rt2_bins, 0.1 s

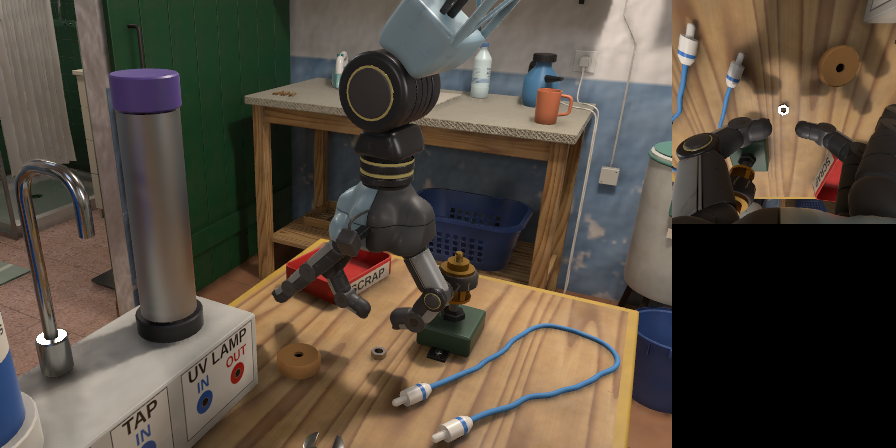R 700 110 54, 0 0 -100, 82 57 0, 28, tips 0 -27 158, 30 125 157, 0 24 160, -30 125 156. Camera 165 416 429, 84 -39 -38, -41 -91 2

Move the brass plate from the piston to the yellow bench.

0 128 123 145 128 128 146 181 128 129 128 128 128 128 128 128 128 128 128 128
